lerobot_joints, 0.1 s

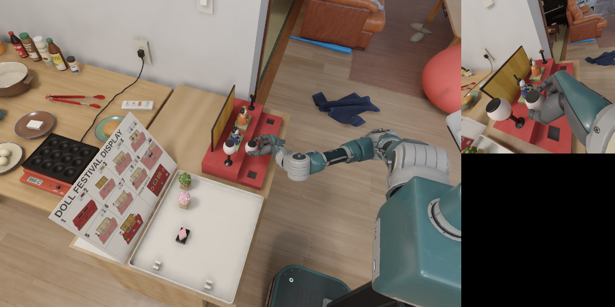R joints -11 51 -18 127 -21 -84 151, 464 -339 157, 82 0 -57, 0 -100 0, 28, tips 15 17 124, 15 74 125, 6 44 63, -10 41 57, -22 41 51. Torso joints 718. Base. Camera 379 319 1004, 15 -57 -81, -95 -31 5
{"j1.pos": -10.7, "j2.pos": 50.6, "j3.pos": -18.5, "j4.pos": 127.4, "j5.pos": -20.8, "j6.pos": -83.7, "j7.pos": 150.9, "grip.pos": 29, "thumb_x.pos": 15.4, "thumb_y.pos": 16.6, "thumb_z.pos": 124.4, "index_x.pos": 15.5, "index_y.pos": 74.3, "index_z.pos": 125.2, "middle_x.pos": 6.5, "middle_y.pos": 44.4, "middle_z.pos": 63.1, "ring_x.pos": -9.7, "ring_y.pos": 41.2, "ring_z.pos": 57.0, "little_x.pos": -21.7, "little_y.pos": 41.2, "little_z.pos": 51.2, "t1.pos": 718.0, "forward.pos": 0.0, "left.pos": 0.0, "turn_left.pos": 0.0}

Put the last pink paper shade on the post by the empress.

{"j1.pos": -18.6, "j2.pos": 54.0, "j3.pos": -4.9, "j4.pos": 124.8, "j5.pos": -14.3, "j6.pos": -74.9, "j7.pos": 149.0, "grip.pos": 14, "thumb_x.pos": 15.7, "thumb_y.pos": 25.7, "thumb_z.pos": 123.3, "index_x.pos": 15.9, "index_y.pos": 66.4, "index_z.pos": 123.8, "middle_x.pos": 6.5, "middle_y.pos": 44.8, "middle_z.pos": 62.3, "ring_x.pos": -9.8, "ring_y.pos": 41.7, "ring_z.pos": 56.6, "little_x.pos": -21.5, "little_y.pos": 41.6, "little_z.pos": 50.8, "t1.pos": 717.1, "forward.pos": 0.0, "left.pos": 0.0, "turn_left.pos": 0.0}
